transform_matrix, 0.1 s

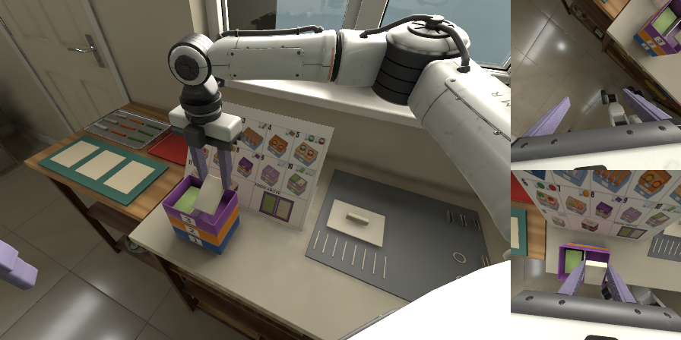R 514 -96 207, 0 0 -100, -75 -66 0, 52. L 362 251 295, 0 0 -100, 0 -100 0, 128. Base. Head -24 44. Camera 145 -33 585, 66 -29 -70, -41 -91 0
right matrix: 0.658 -0.753 0.004 0.514 -0.753 -0.658 0.003 -0.096 0.000 -0.004 -1.000 0.207; gripper: 0.052
left matrix: 1.000 0.000 0.000 0.362 0.000 -1.000 0.001 0.251 0.000 -0.001 -1.000 0.295; gripper: 0.128
base: 0.000 0.000 0.000
head: -0.418 0.769

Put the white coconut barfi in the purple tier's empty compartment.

right matrix: 0.658 -0.753 0.003 0.514 -0.753 -0.658 0.004 -0.096 -0.001 -0.005 -1.000 0.191; gripper: 0.050
left matrix: 1.000 0.000 0.001 0.362 0.000 -1.000 0.001 0.251 0.001 -0.001 -1.000 0.295
head: -0.416 0.768
